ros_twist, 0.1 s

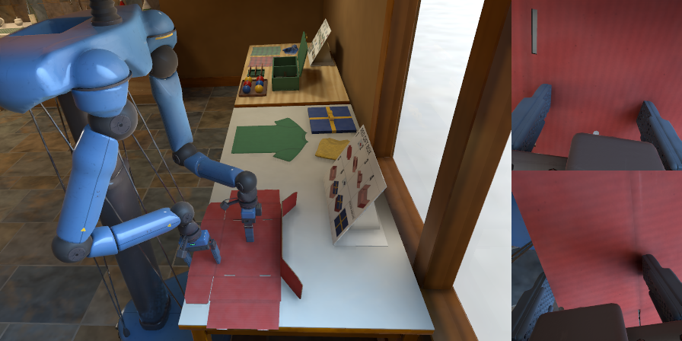R 205 -142 9, 17 0 -99, 99 0 17, 94. L 361 8 15, 0 0 -100, 0 -100 0, 94. Base. Camera 493 -1000 974, -8 82 -56, 100 5 -6

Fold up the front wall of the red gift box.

right_twist: {linear: {x: 0.002, y: 0.000, z: 0.010}, angular: {x: 0.00, y: 0.00, z: 0.00}}
right_gripper: {position: 0.094}
left_twist: {linear: {x: 0.000, y: 0.000, z: 0.000}, angular: {x: 0.00, y: 0.00, z: 0.00}}
left_gripper: {position: 0.094}
cmd_vel: {linear: {x: 0.000, y: 0.000}, angular: {z: 0.00}}
